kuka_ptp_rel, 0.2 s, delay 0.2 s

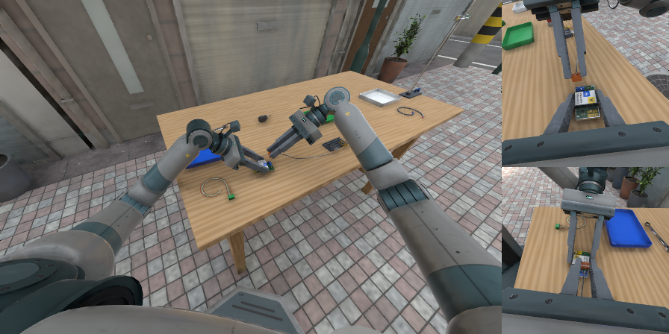R joints 62 15 -43 81 -81 96 -56, 604 39 69, -33 68 -66, 90 44 0, 19. L joints 38 33 -30 124 -114 81 -5, 576 70 26, 33 -68 -65, -90 -44 0, 49. Torso joints 602. Camera 133 18 478, 67 15 -72, 21 -98 0

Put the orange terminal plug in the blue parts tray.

R: PTP_REL {A1 1.74, A2 -0.81, A3 0.42, A4 0.43, A5 0.63, A6 -0.37, A7 2.96}
R: GRIP(0.0)
L: PTP_REL {A1 0.76, A2 1.18, A3 1.18, A4 1.20, A5 1.88, A6 0.96, A7 0.88}
L: GRIP(76.4)
